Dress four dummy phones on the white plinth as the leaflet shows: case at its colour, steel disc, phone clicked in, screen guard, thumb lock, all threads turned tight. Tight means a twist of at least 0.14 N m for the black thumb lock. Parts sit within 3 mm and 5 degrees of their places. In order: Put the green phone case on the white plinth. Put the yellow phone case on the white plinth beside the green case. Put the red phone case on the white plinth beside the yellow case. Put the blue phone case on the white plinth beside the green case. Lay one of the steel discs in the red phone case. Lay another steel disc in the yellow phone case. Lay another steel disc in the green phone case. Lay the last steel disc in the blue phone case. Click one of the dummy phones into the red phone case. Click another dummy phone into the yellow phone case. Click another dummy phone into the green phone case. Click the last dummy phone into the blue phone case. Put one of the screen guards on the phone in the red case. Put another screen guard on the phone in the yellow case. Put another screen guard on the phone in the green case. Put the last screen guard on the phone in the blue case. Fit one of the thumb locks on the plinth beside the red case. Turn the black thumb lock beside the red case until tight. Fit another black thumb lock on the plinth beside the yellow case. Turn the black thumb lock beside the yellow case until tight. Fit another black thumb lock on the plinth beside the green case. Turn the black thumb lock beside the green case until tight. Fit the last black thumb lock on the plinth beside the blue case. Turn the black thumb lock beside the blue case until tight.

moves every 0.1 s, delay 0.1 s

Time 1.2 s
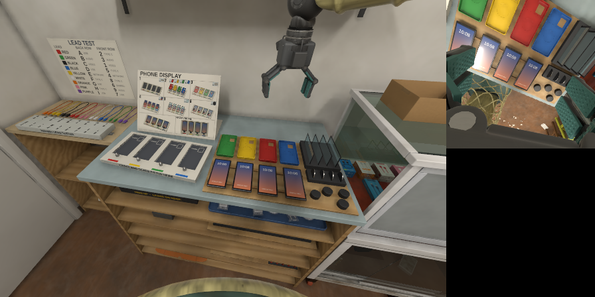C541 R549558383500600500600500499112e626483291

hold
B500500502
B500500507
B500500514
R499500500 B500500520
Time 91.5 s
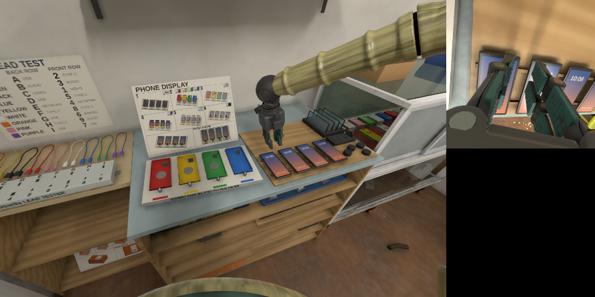C541 R558612396523597506594477527026e618497315

R556500516500500503500e539517484
R555499517499499503500e536518485
R556500517499499503500e533519486
R556501517499499504500e531519486
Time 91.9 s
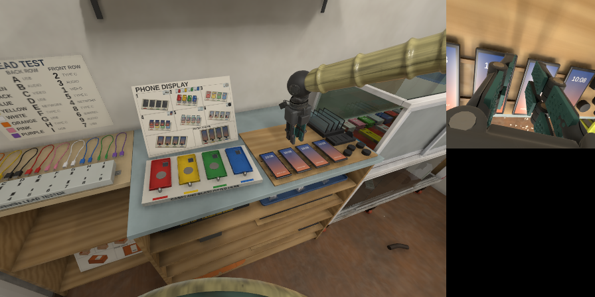C541 R582612403517598505594482528026e634505309

R556499517499499504500e528519487
R556499517499499503500e525519489
R556500517499499503500e522520491
R556500517499499503500e519519493
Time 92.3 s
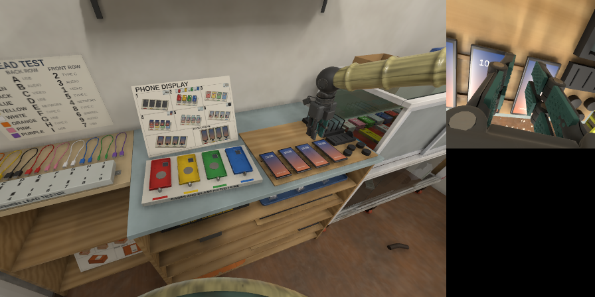C541 R607612411511599503595489529026e645514304

R555500516499500503500e517519495
R555499517500500503500e514519497
R555499517500499503500e511518500
R555500517499499503500e508519503
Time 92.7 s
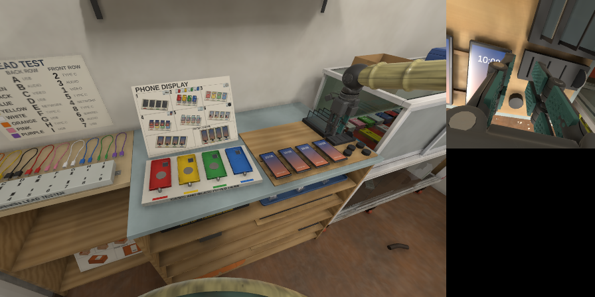C541 R631612418505600502595495530026e651523303

R552501516499499503500
R546504514499499503500
R534504511
R522504507500500501500
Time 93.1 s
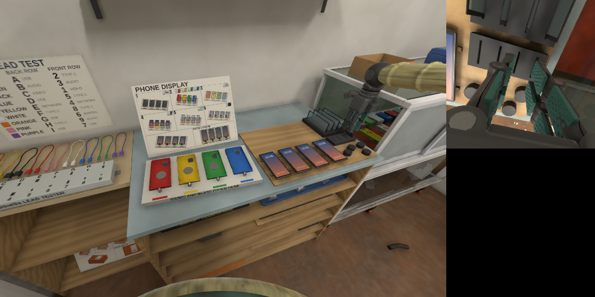C541 R651614424500600500595500532026e652530306

R509502503
R502501501
R499499500501500499500
hold
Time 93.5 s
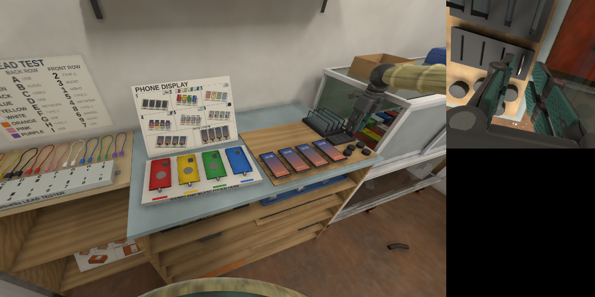C541 R654615425500600500595500532026e652531307

hold
hold
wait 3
R498499499
hold
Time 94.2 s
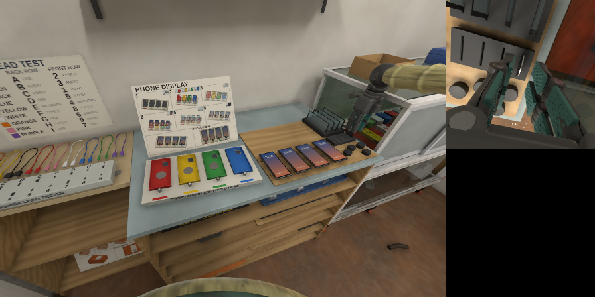C541 R654614425500600500595500532026e653530306

hold
R499499500
hold
R499500500
R499506501
R499513502e501508504
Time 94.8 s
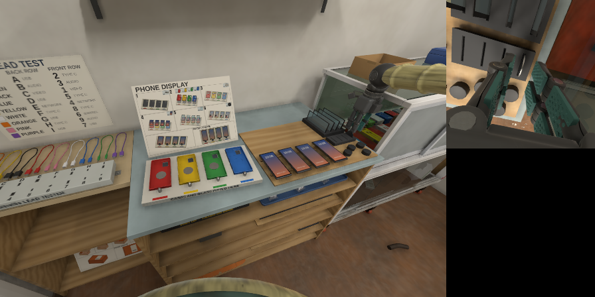C541 R654615425500600500595500532026e652531307

R499516501
R500513500
R499507500
hold
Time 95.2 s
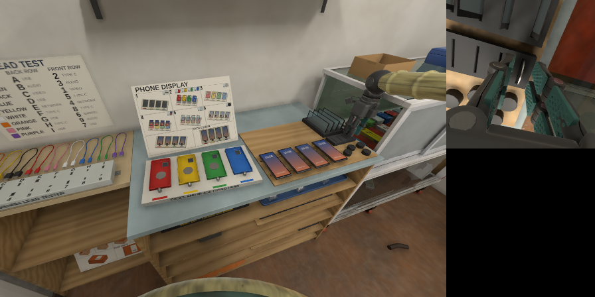C541 R654621425500600500595500532026e653534308

hold
hold
R500499499500500500474
hold
R499499500
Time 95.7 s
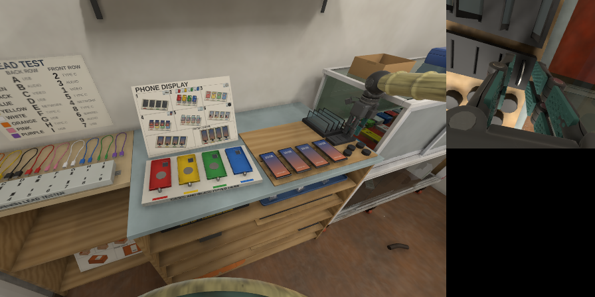C541 R654621425500600500595500532016e653534308

hold
hold
hold
R499489500
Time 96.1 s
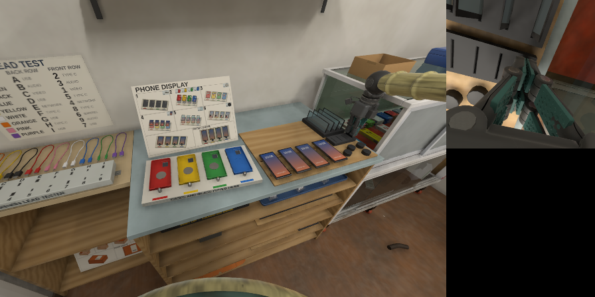C541 R654621425500600500595500532001e653534308

R496480499
R482477494500500498500
R466481489501501497500e500483489
R454487485501501496500e499481489
